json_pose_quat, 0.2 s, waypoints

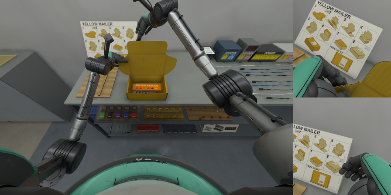R 676 46 1137, 18 50 -85, 98 0 21, 57, tips 15 11 125, 21 83 126, 4 83 125, -12 83 121, -27 86 110. L 599 121 1042, 55 -62 -56, -75 -66 -1, 0, tips 15 -37 124, 21 -49 125, 5 -52 123, -13 -53 122, -27 -56 108. Base. Head 0 50. Camera 102 0 1360, 59 0 -80, 0 -100 0
{"right": {"position": [0.676, 0.046, 1.137], "rotation": [0.113, -0.658, -0.700, -0.254], "gripper": 0.057, "thumb": [0.015, 0.011, 0.125], "index": [0.021, 0.083, 0.126], "middle": [0.004, 0.083, 0.125], "ring": [-0.012, 0.083, 0.121], "little": [-0.027, 0.086, 0.110]}, "left": {"position": [0.599, 0.121, 1.042], "rotation": [0.190, 0.805, -0.365, 0.428], "gripper": 0.000, "thumb": [0.015, -0.037, 0.124], "index": [0.021, -0.049, 0.125], "middle": [0.005, -0.052, 0.123], "ring": [-0.013, -0.053, 0.122], "little": [-0.027, -0.056, 0.108]}, "base": [0.000, 0.000, 0.000], "head": [-0.001, 0.874]}

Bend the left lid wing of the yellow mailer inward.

{"right": {"position": [0.677, 0.045, 1.137], "ring": [-0.012, 0.084, 0.121], "little": [-0.027, 0.085, 0.110]}, "left": {"position": [0.602, 0.122, 1.041], "rotation": [0.225, 0.772, -0.431, 0.410], "thumb": [0.015, -0.036, 0.124]}, "head": [0.001, 0.873]}
